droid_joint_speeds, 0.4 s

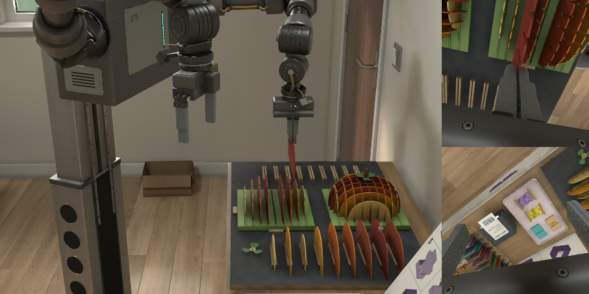R joints 139 45 -131 117 -73 27 154, 454 -355 449, 0 0 -100, 0 100 0, 110. L joints 95 24 -111 108 -71 -2 106, 483 175 228, 0 0 -100, -92 -40 0, 1. Torso joints 888. Base. Camera 984 -1386 888, -39 84 -39, 91 42 -2

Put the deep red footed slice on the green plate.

[-0.01, -0.01, 0.02, -0.01, -0.01, 0.01, 0.01, 0.00, -0.20, -0.34, -0.15, -0.07, 0.18, -0.21, 0.26, 1.00, -0.002, 0.000, 0.000, 0.000]
